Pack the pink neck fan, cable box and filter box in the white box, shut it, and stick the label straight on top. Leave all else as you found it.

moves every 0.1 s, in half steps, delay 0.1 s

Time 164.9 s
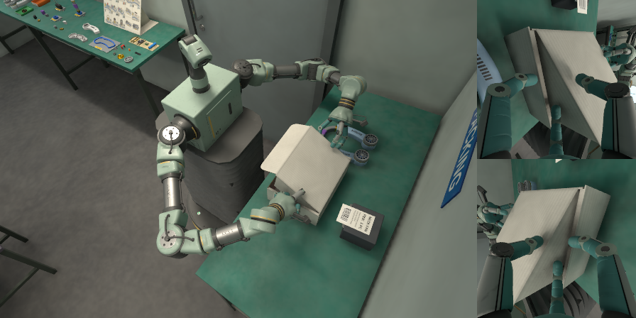C553 R528727374550561561436574478049t500467646i527515646m472519646e429704331 L571727433459562433500426432075t500547647i540477647m462478646e568713534

Rt500501500 L513430527503496500500m483494500
Rm496500500 L513412530508490499500m491496500
L507410525513482498500m500498500
R497500500 L500420516518476497500m504499500
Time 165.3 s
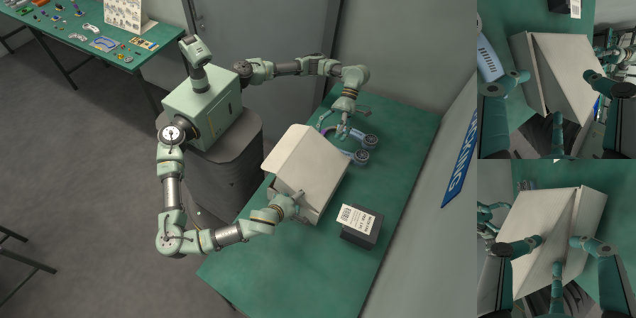C553 R527728373550561561436574478051t500465647i527516646m470519646e429704331 L573715438462564433503429430098t500555647i548473647m447472646e569705536

L488434505520472499500
L482442500523470499500
L474448493525468498500
L470450489527466500500
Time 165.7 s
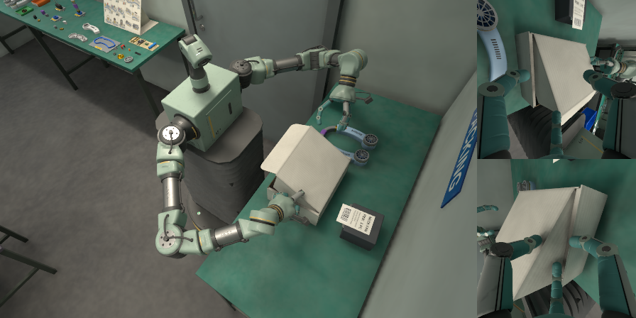C553 R527728373550561561436574478052t500465647i527516646m469519646e429704331 L571705438474573437515438423096t500555647i548473647m451472646e570697534

L461454484527464500500
L456460483528464501500
L452466479530464499500
L448472478531464501500
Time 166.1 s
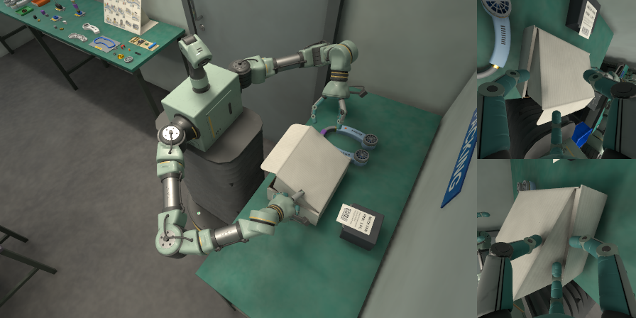C553 R527728373550561561436574478052t500465647i527516646m469519646e429704331 L566699436485582444530450419096t500555647i548473647m451472646e572690529

L443480474531464501500
L439486473530464502500
L434490472530464502500
L430496471530464502500
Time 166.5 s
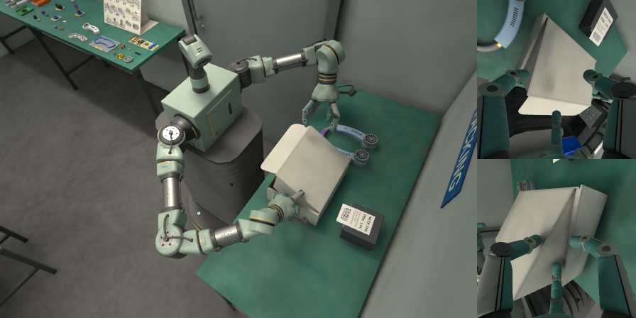C553 R527728373550561561436574478052t500465647i527516646m469519646e429704331 L557696432495591458548465420096t500555647i548473647m451472646e573679517

L424502468530466502500
L420508467530466502500
L413514466530466502500
L410520466531466501500
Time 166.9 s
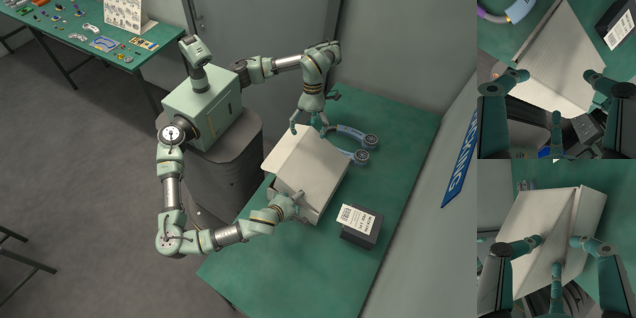C553 R527728373550561561436574479053t500465647i527516646m469519646e429704331 L543697426501597477567482428096t500555647i548473647m451472646e571669497

L409524468528468501500
L414526470526470501500e467494392
L429522478521476500500e472504411
Rt500497500i506503501m499501501 L447518485516484500500e477508432
